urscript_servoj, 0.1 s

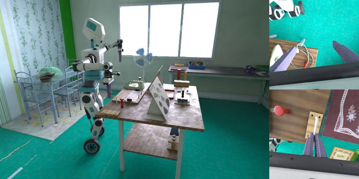R joints 98 99 -93 79 -93 95 -7, 297 -671 168, 0 0 -100, -22 -97 0, 7. L joints 137 77 -110 118 -68 109 -137, 334 361 310, 0 0 -100, 0 100 0, 128. Torso joints 381. Base. Camera 479 -2008 679, 2 95 -32, 100 -2 0
servoj([1.7136, 1.7279, -1.6159, 1.3865, -1.6145, 1.6581, -0.1164]) # right
rq_move(242) # right
servoj([2.3970, 1.3407, -1.9139, 2.0548, -1.1835, 1.8962, -2.3942]) # left
rq_move(0) # left
set_torso([0.381])
set_base([0.000, 0.000, 0.0000])

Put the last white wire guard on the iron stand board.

servoj([1.8216, 1.7261, -1.6960, 1.4932, -1.6190, 1.6901, -0.1267]) # right
rq_move(255) # right
servoj([2.3980, 1.3436, -1.9187, 2.0576, -1.1859, 1.8928, -2.3953]) # left
set_torso([0.382])
